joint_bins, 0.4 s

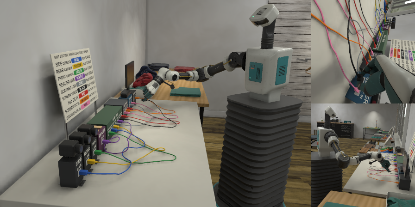R joints 5 64 104 57 -49 -50, 522 -515 885, 44 -49 -75, 65 75 -11, 8, tips 16 31 124, 15 61 125, 7 45 63, -10 42 56, -22 42 51. Torso joints 283. Base. Camera 1270 883 1325, -49 -82 -28, -86 51 2

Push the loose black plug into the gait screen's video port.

129 127 128 128 127 127 0 128 128 128 128 128 128 128 128 128 128 128 128 128 128 128 128 121 122 102
